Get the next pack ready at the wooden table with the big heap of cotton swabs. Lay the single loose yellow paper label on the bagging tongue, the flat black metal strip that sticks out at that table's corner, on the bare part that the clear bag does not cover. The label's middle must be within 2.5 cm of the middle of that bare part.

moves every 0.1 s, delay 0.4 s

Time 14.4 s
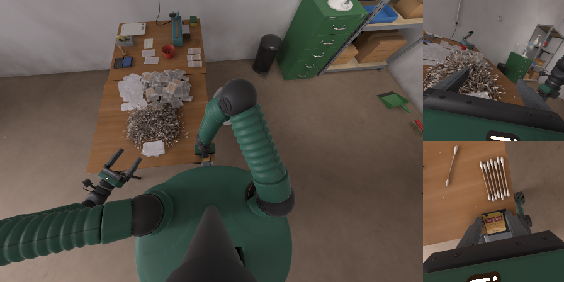C569 R490714307500600500599500510054e516571304 L400668297542507591590487459110e379586223

R501496499e524510516
R500489500
R500480501502500502500
R499470505505500505500
R499463511509500508500
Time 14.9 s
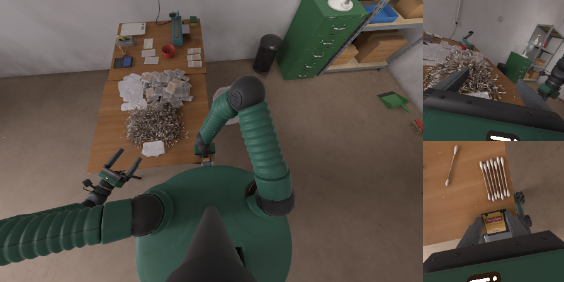C569 R490713307500600500599500511054e524574310 L400668297542507591590487459110e379586223

R499461519511500511500
R499464526512500512500
R499467531512500512500
R499472531512500511500
R499479527510500509500
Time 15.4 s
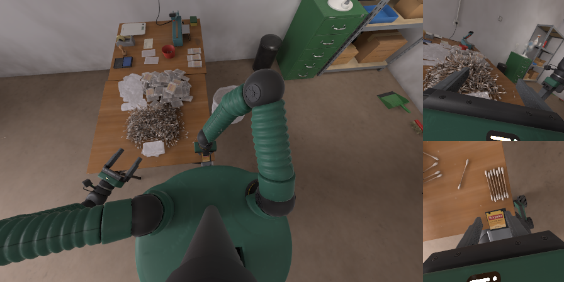C569 R490702310493600507599506511054e531565306 L400668297542507591590487459110e379586223

R499486520507500507500e527504507
R499492511e517504506
Re507503503
hold
R501499499
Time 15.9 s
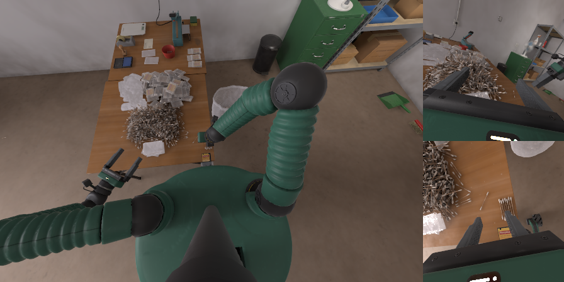C569 R489687324475593527596523514054e543555298 L400668297542507591590487459110e379586223

hold
hold
hold
hold
hold
